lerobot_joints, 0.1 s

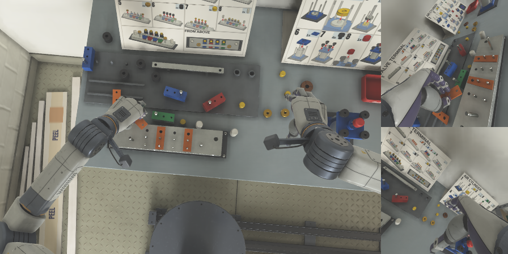R joints 93 52 -88 127 58 -83 77, 498 -162 264, 0 0 -100, 100 1 0, 96, tips 15 -12 123, 21 106 124, 4 106 125, -13 107 122, -28 104 102. L joints 13 55 -21 118 55 -58 -4, 494 251 107, 12 0 -99, -77 63 -9, 10, tips 15 -33 124, 23 -55 124, 6 -60 126, -10 -42 58, -22 -41 52. Torso joints 734. Camera 325 86 1078, 16 0 -99, 9 -100 1
{"right_j1.pos": 92.8, "right_j2.pos": 52.2, "right_j3.pos": -88.2, "right_j4.pos": 127.5, "right_j5.pos": 58.0, "right_j6.pos": -82.9, "right_j7.pos": 76.7, "right_grip.pos": 100, "right_thumb_x.pos": 15.0, "right_thumb_y.pos": -12.1, "right_thumb_z.pos": 123.1, "right_index_x.pos": 21.1, "right_index_y.pos": 105.7, "right_index_z.pos": 124.2, "right_middle_x.pos": 4.0, "right_middle_y.pos": 106.4, "right_middle_z.pos": 125.3, "right_ring_x.pos": -12.5, "right_ring_y.pos": 106.8, "right_ring_z.pos": 121.6, "right_little_x.pos": -28.1, "right_little_y.pos": 104.4, "right_little_z.pos": 102.2, "left_j1.pos": 12.7, "left_j2.pos": 54.8, "left_j3.pos": -21.5, "left_j4.pos": 118.3, "left_j5.pos": 55.3, "left_j6.pos": -58.5, "left_j7.pos": -4.4, "left_grip.pos": 10, "left_thumb_x.pos": 14.7, "left_thumb_y.pos": -33.0, "left_thumb_z.pos": 123.8, "left_index_x.pos": 23.2, "left_index_y.pos": -55.4, "left_index_z.pos": 124.4, "left_middle_x.pos": 6.0, "left_middle_y.pos": -60.0, "left_middle_z.pos": 125.8, "left_ring_x.pos": -10.3, "left_ring_y.pos": -41.5, "left_ring_z.pos": 57.8, "left_little_x.pos": -21.6, "left_little_y.pos": -41.3, "left_little_z.pos": 52.3, "t1.pos": 734.2}

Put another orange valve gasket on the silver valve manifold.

{"right_j1.pos": 92.7, "right_j2.pos": 52.3, "right_j3.pos": -88.2, "right_j4.pos": 127.5, "right_j5.pos": 58.0, "right_j6.pos": -82.8, "right_j7.pos": 76.7, "right_grip.pos": 100, "right_thumb_x.pos": 14.9, "right_thumb_y.pos": -12.0, "right_thumb_z.pos": 123.1, "right_index_x.pos": 21.1, "right_index_y.pos": 105.6, "right_index_z.pos": 124.3, "right_middle_x.pos": 3.9, "right_middle_y.pos": 106.3, "right_middle_z.pos": 125.3, "right_ring_x.pos": -12.6, "right_ring_y.pos": 106.7, "right_ring_z.pos": 121.6, "right_little_x.pos": -28.1, "right_little_y.pos": 104.3, "right_little_z.pos": 102.2, "left_j1.pos": 18.4, "left_j2.pos": 56.3, "left_j3.pos": -26.3, "left_j4.pos": 114.3, "left_j5.pos": 71.8, "left_j6.pos": -61.5, "left_j7.pos": -24.9, "left_grip.pos": 0, "left_thumb_x.pos": 15.2, "left_thumb_y.pos": -38.1, "left_thumb_z.pos": 122.4, "left_index_x.pos": 22.9, "left_index_y.pos": -54.6, "left_index_z.pos": 123.7, "left_middle_x.pos": 6.6, "left_middle_y.pos": -56.4, "left_middle_z.pos": 123.8, "left_ring_x.pos": -10.4, "left_ring_y.pos": -41.7, "left_ring_z.pos": 57.8, "left_little_x.pos": -21.1, "left_little_y.pos": -40.8, "left_little_z.pos": 52.5, "t1.pos": 734.2}
